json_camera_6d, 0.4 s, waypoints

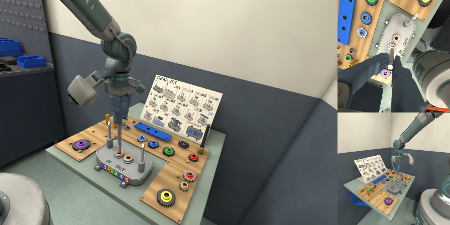R -181 26 559, -15 88 45, -32 39 -86, 14. Base. Camera 503, 16 -88 -45
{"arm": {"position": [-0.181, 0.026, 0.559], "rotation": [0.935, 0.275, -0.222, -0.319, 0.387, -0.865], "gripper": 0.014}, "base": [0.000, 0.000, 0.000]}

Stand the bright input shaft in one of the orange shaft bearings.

{"arm": {"position": [-0.185, 0.050, 0.571], "rotation": [0.936, 0.275, -0.222, -0.319, 0.389, -0.864], "gripper": 0.007}, "base": [0.000, 0.000, 0.000]}
